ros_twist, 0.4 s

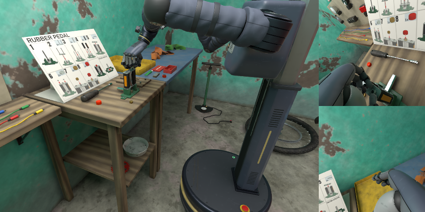R 511 -286 1089, 65 50 -57, 64 -76 7, 96, tips 15 -12 123, 21 106 124, 4 106 125, -13 107 122, -28 104 102. L 562 47 919, 0 0 -100, -66 -75 0, 5, tips 18 -32 106, 18 -62 108, 6 -43 74, -10 -40 66, -22 -39 59. Base. Camera 271 870 1190, 16 -86 -48, -98 -20 3

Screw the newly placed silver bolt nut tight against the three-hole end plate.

right_twist: {linear: {x: 0.000, y: 0.000, z: 0.000}, angular: {x: 0.00, y: 0.00, z: 0.00}}
right_gripper: {position: 0.096}
right_thumb: {thumb_x: 0.000, thumb_y: 0.000, thumb_z: 0.000}
right_index: {index_x: 0.000, index_y: 0.000, index_z: 0.000}
right_middle: {middle_x: 0.000, middle_y: 0.000, middle_z: 0.000}
right_ring: {ring_x: 0.000, ring_y: 0.000, ring_z: 0.000}
right_little: {little_x: 0.000, little_y: 0.000, little_z: 0.000}
left_twist: {linear: {x: 0.000, y: -0.001, z: 0.002}, angular: {x: 0.00, y: 0.01, z: -0.03}}
left_gripper: {position: 0.000}
left_thumb: {thumb_x: 0.000, thumb_y: -0.005, thumb_z: -0.002}
left_index: {index_x: 0.003, index_y: 0.015, index_z: 0.001}
left_middle: {middle_x: 0.000, middle_y: 0.000, middle_z: 0.000}
left_ring: {ring_x: 0.000, ring_y: 0.000, ring_z: 0.000}
left_little: {little_x: 0.000, little_y: 0.000, little_z: 0.000}
cmd_vel: {linear: {x: 0.000, y: 0.000}, angular: {z: 0.000}}
